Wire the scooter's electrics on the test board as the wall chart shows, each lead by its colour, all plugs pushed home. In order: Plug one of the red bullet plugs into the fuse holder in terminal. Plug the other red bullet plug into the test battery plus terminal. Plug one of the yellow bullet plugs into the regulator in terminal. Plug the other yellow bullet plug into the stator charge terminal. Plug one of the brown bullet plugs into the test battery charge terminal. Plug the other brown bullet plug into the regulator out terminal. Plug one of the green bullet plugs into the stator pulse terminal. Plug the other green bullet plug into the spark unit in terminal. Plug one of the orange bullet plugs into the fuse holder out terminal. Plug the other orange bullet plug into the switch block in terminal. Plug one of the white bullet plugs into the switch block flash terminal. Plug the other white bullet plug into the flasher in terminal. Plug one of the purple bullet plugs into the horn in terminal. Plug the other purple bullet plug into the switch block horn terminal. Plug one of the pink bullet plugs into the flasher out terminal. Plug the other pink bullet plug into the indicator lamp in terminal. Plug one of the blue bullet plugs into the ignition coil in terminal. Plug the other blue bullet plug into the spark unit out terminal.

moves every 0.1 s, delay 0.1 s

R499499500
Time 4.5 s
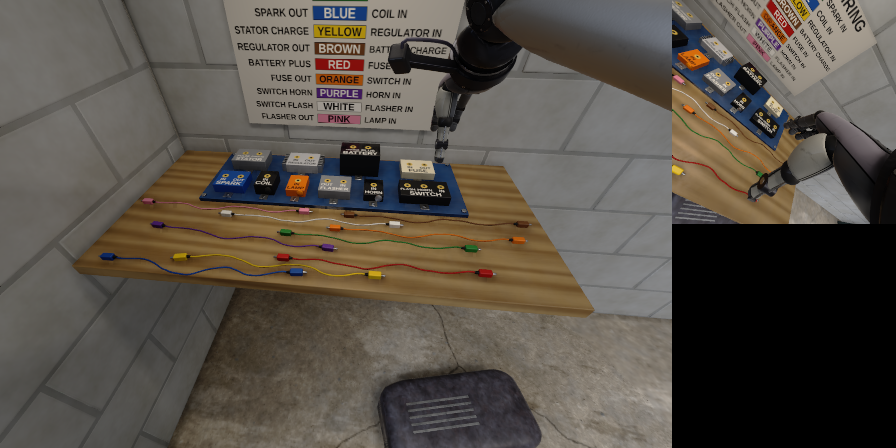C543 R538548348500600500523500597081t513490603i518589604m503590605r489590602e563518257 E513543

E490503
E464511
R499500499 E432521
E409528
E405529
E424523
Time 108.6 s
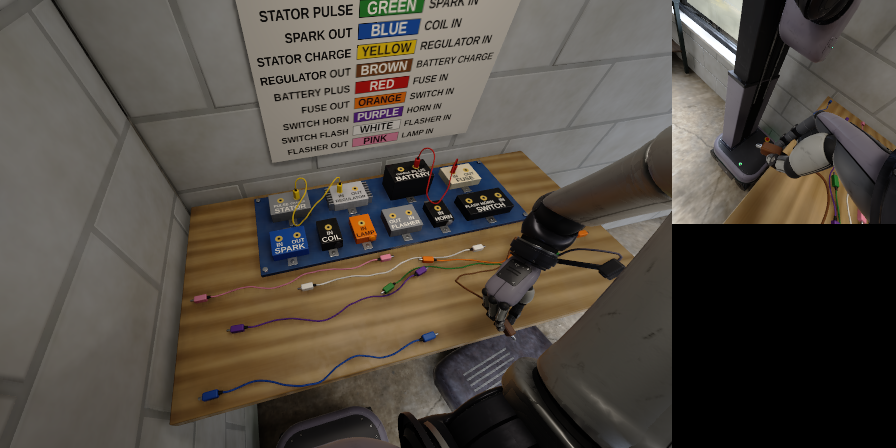C551 R572620293515593467409500459004t513527604i513549606m505538555r491535548e567521280 E486552

R484490565519520506500t502512496
R483491565519520505500
R483491565519520504500i502489496
R483491565519520503500t501512496
R483491565519520502500e504505504
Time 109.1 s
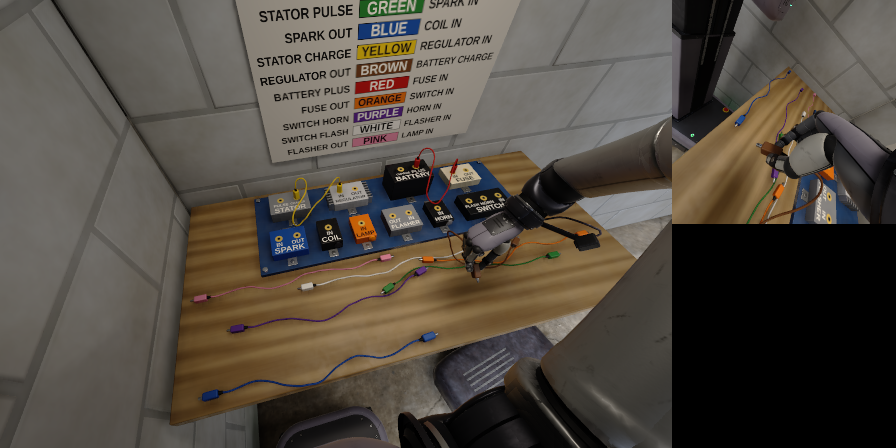C551 R565617319501599489401499484004t513527604i513549605m505538553r491536547e569523281 E486552

R482492565519520501500e501505506
R482493565519520499500
R482494565520520498500
R482494565520520497500
R481495564520520497500
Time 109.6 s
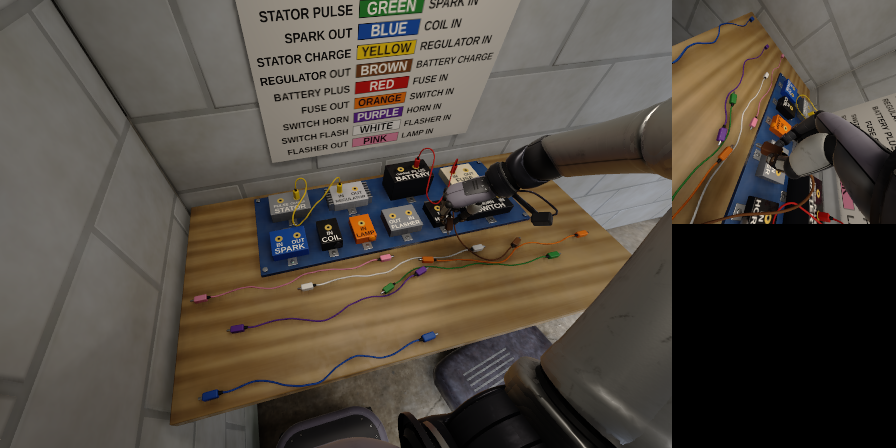C551 R559614343500599511400499508003t513527604i514549605m505538553r491536547e570525283 E486552

R481495564519521496500
R481497564519521495500
R481497564519521493500
R481498563519521492500
R481499562519522490500
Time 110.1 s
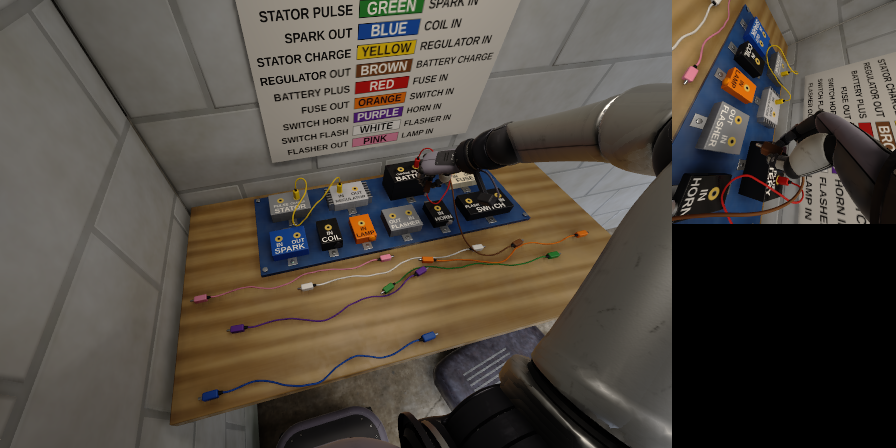C551 R552612371513592537407499536003t513527604i514549605m505538553r491536547e568528289 E486552

R481501560519522489500
R481503557519522488500
R482507552518522488500
R486512541515520489500
R489516529513516490500e488531523
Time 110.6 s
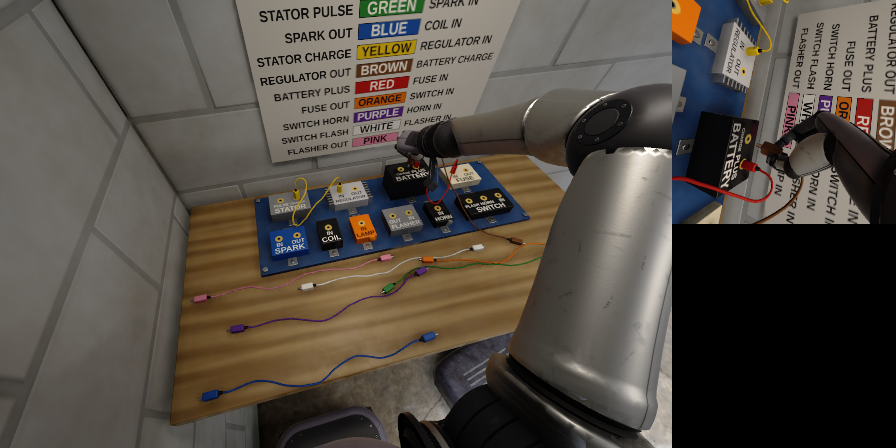C551 R547612395537578550421499561003t513527604i514549605m505538553r491536547e560536299 E486552

R493513517509511493500e495524515
Re499515508
R498503502t501510497i501491497
Rt501506498i501494498
Rt501505499i501496499m500500501r500500501
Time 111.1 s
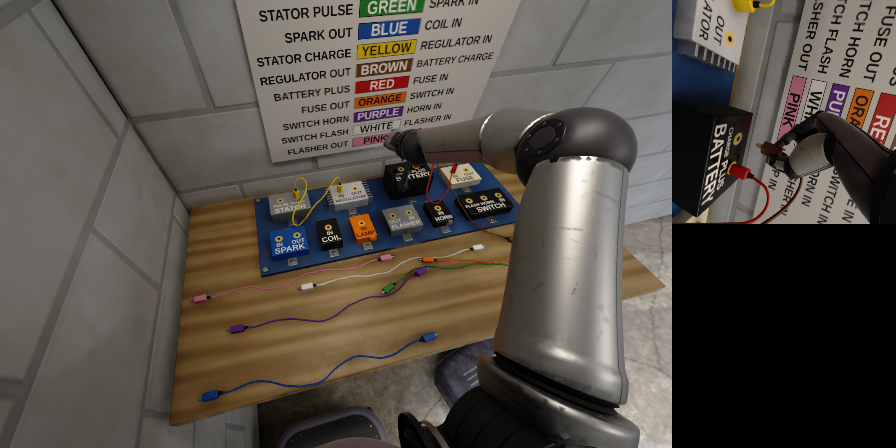C551 R544616403551568552430498572003t513527604i513549605m505538553r491536547e557543305 E486552

Rm500500502
Rr500499502
hold
hold
hold
hold
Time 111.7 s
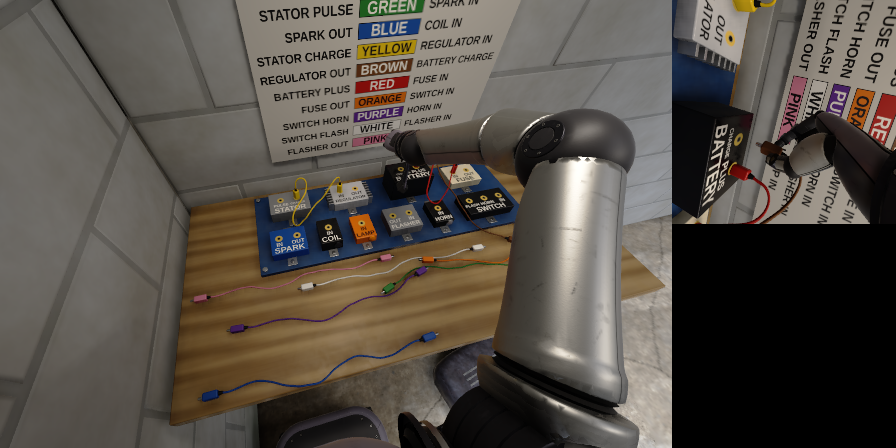C551 R544616403552568552431498572004t514527604i514550606m505538554r491535549e557544305 E486552

hold
R500507499501500497500
R500514499503500495500
R500518499
R500517498
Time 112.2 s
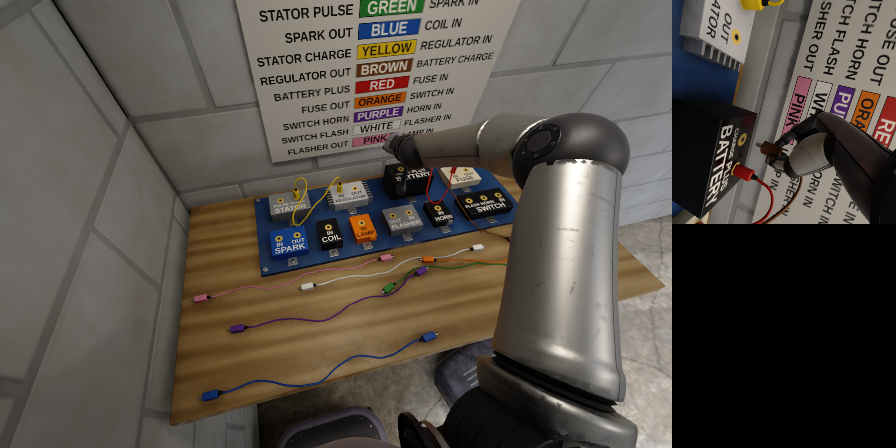C551 R545619403554566553430499572004t514527604i514550606m505538554r491535549e557545306 E486552

R499512499
R500509498
R499507499
R499506499
R499504499
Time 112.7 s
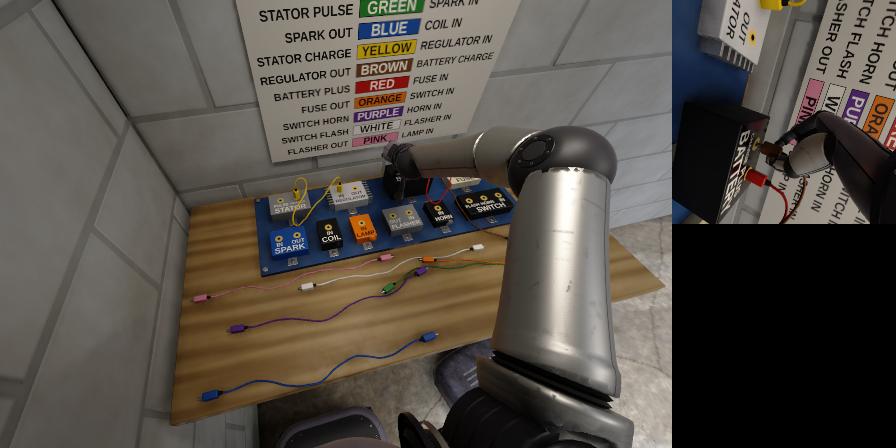C551 R545623403554564554430499572004t513527604i514550606m505538554r491535549e559549307 E486552

Ri500494498m500500501
Rt501507498i500492497
Rt502508498i501491497m500500499r500501499
Rt502509497i501490497
Rt503511497i502489497m500500498r500501498
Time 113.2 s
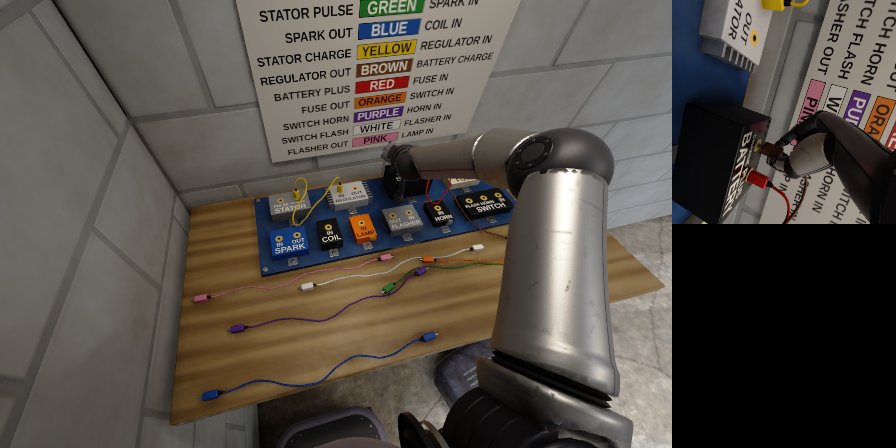C551 R545624403554564554430499572004t512527604i513549605m505538554r491536549e559550308 E486552

R500501499500501500500t503514495i503486494r500500499
R500502499501505500500t503521492i504479490e498503502
R501504498501509501500t503522491i504478489
R501505498502503502500t503522491
R502506497503494503500
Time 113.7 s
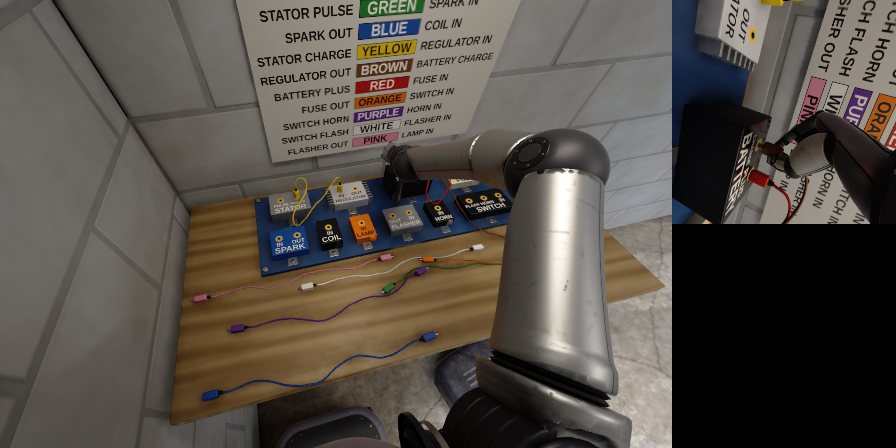C551 R545624403557564552434497575002t512528604i513549605m505538553r491536547e558551308 E486552

R503506497503485503500t504522491
R505506497502481503500
R504506497501485502500
hold
R501505498
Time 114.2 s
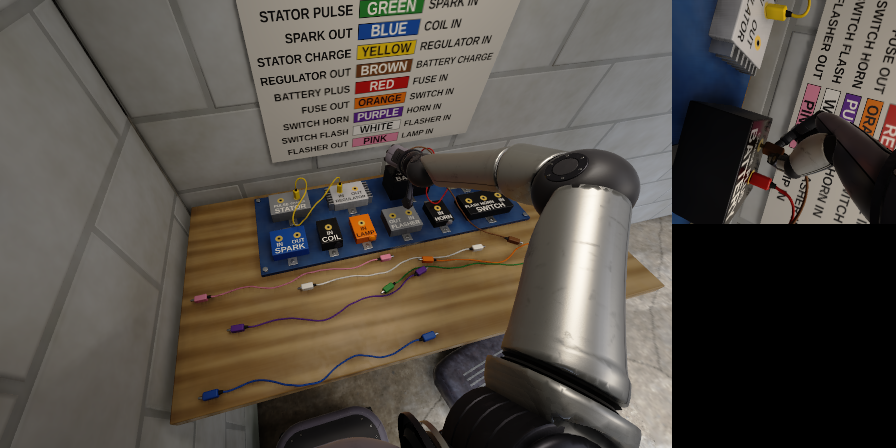C551 R545625403545564563423492563002t512529604i513549605m505538553r491536547e568555306 E486552

hold
hold
hold
R499506500500507501500t505524490i505476488
R498507501500515501500t505525489i505475487
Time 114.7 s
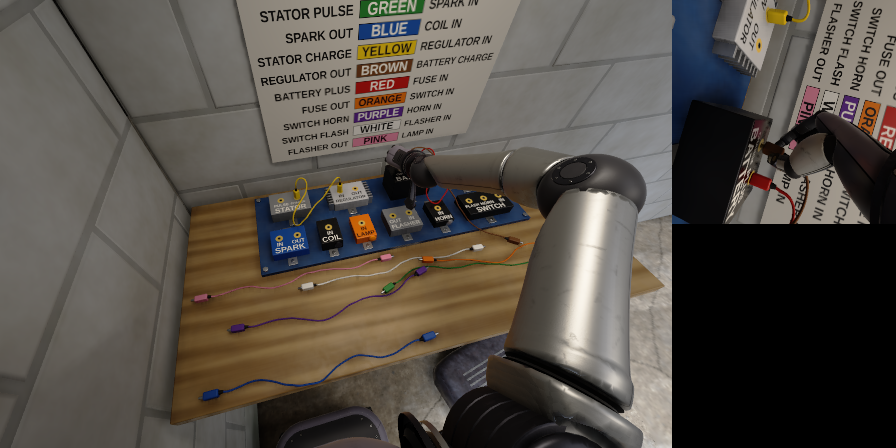C551 R546625403543564564422492562002t512529604i513549605m505538553r491536547e570556305 E486552

R497509501501522502500i505474487e474498512
R497509500501522501500e474500512
R500510499500511501500
R502509498499496500500
R503509498498484500500t508525489
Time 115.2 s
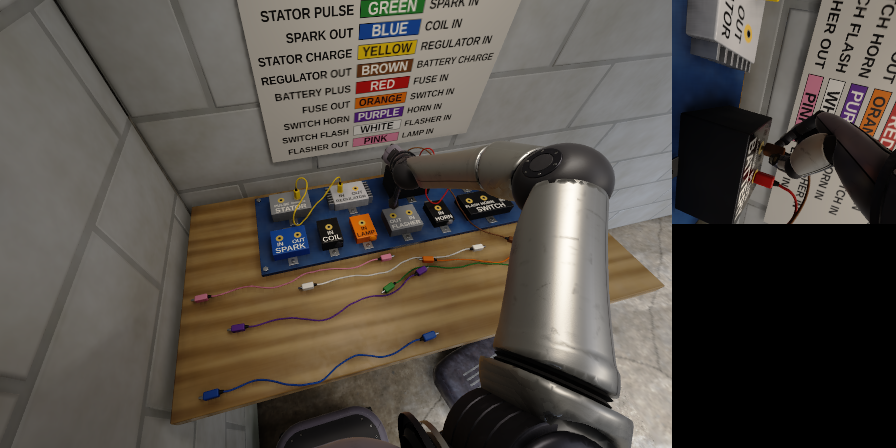C551 R545625404555563555436489576002t510529603i513549605m505538553r491536547e563555308 E486552

R503509499498480499500
R501509499497490499500
R500508500496503497500
R498501500494508494500
R497496501492507492500
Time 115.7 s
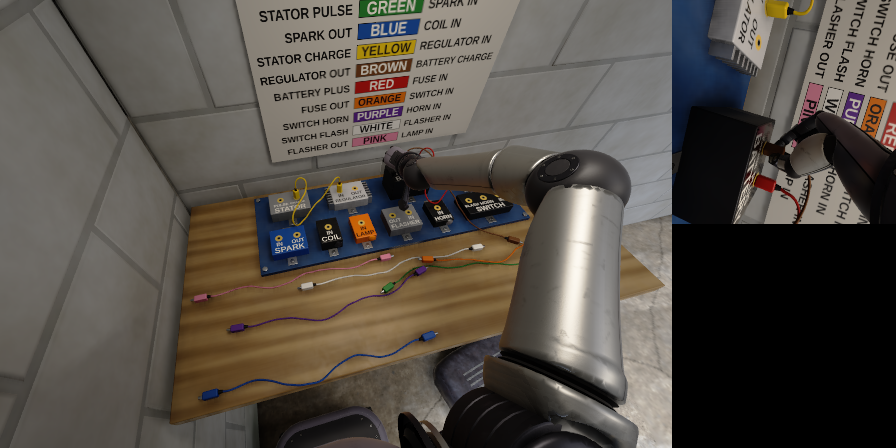C551 R545626404548564560427491568002t511529604i513549605m505538553r491536547e566556307 E486552

R498494500492504493500t508525488r500500499
R499496500495502496500
R499501498500501500500
R500505498504501503500t504519492i503481491
R501506498504500504500t503511496i501488496
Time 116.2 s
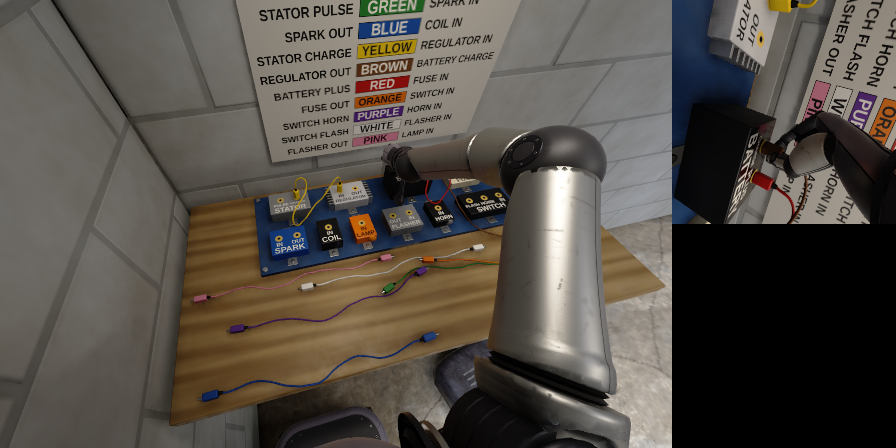C551 R545626403555564554430500572002t514529604i514549605m505538553r491536546e557550308 E486552

R501505498503500503500t504514495i502485494
Rt505517494i503482493
Rt505519493i504479491
Rt505521491i502476488
Rt505523489i501473485
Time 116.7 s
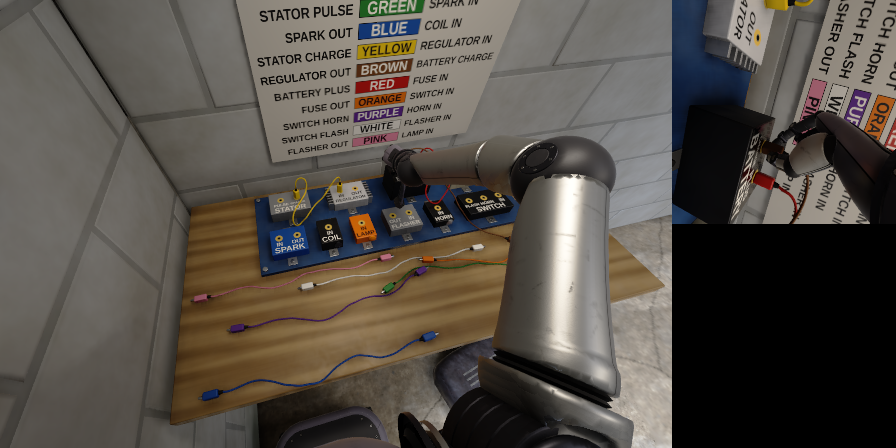C551 R545626403553564556430494572002t514529604i516550606m505538553r491536546e561553308 E486552

Rt505519492i503478490
Rt502507498i501493498
R500503499t501499500i501501500
Rt501498500i501502500
Rt502497500i501503500
Rt501496500i501503500
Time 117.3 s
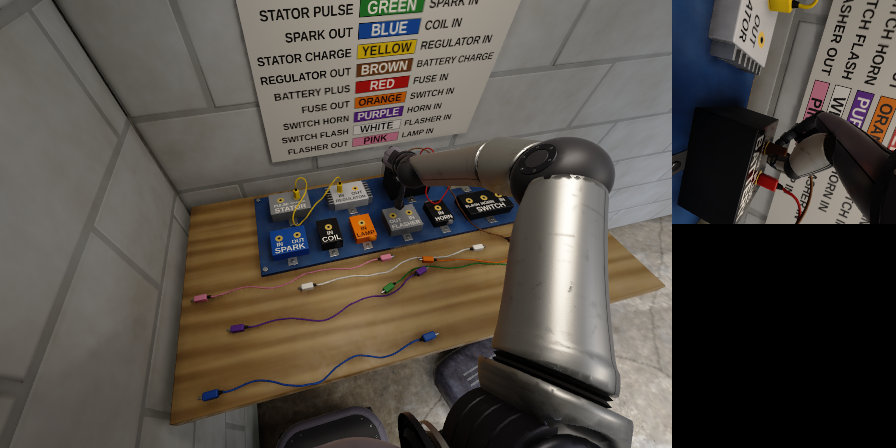C551 R545627403553564556430495572005t513527604i514552606m505537553r491536546e561553308 E486552

Rt500494501i500507500m500499504r500499504
Ri499505500m500499506r500499505
Rm500499506r500500505
Rm500500505r500499505
Ri499500500
